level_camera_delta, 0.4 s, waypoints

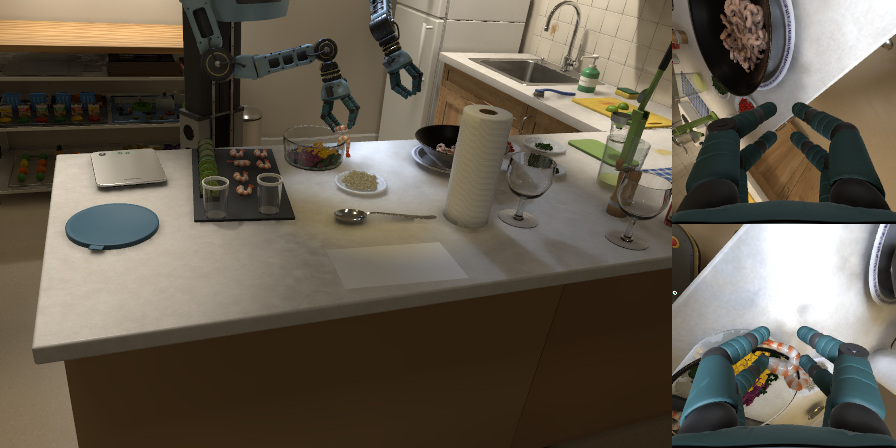R 74 563 1676, 33 93 -17, 87 -37 -31, 27, tips 19 -22 131, 19 21 131, -19 25 131, -19 -24 131. L 292 497 1872, 52 81 -27, -70 58 40, 15, tips 19 16 131, 19 -15 131, -19 -16 131, -19 15 131. Base. Camera 1570, 4 47 88, 100 -9 0

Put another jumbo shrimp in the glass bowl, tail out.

R498511499501500500500t500500500i500500500m500471488r500529488 L500500500500501500501t500500500i500500500m500500500r500500500 B500500500
